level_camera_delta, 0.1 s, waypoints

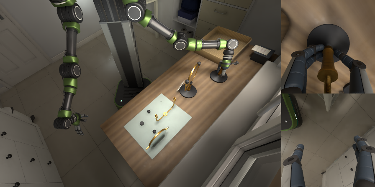R -579 955 370, 0 100 0, -11 0 -99, 126, tips 0 -75 146, 12 74 147, -12 74 147. L 525 904 727, 0 100 1, -19 1 -98, 24, tips 0 22 144, 12 -19 145, -12 -19 146. Base. Camera 946, -11 83 54, 99 13 0

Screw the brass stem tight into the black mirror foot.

R500500500500500500500 L500499499499462500501t500501500i500500500m500499500 B500501500
